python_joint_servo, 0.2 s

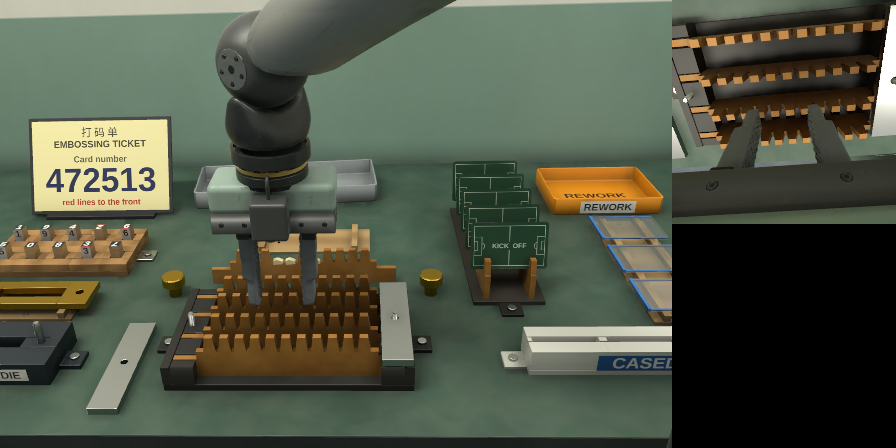R joints -32 15 19 106 -5 60 54, 341 345 880, 0 0 -100, 0 -100 0, 41. Torso joints 342. Camera -205 260 1239, 88 5 -47, 4 -100 -3
arm.servo_j([-0.566, 0.254, 0.335, 1.855, -0.094, 1.048, 0.938])
arm.gripper.move(0.041)
torso.move(0.342)

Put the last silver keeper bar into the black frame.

arm.servo_j([-0.672, 0.370, 0.353, 1.696, -0.137, 1.096, 1.066])
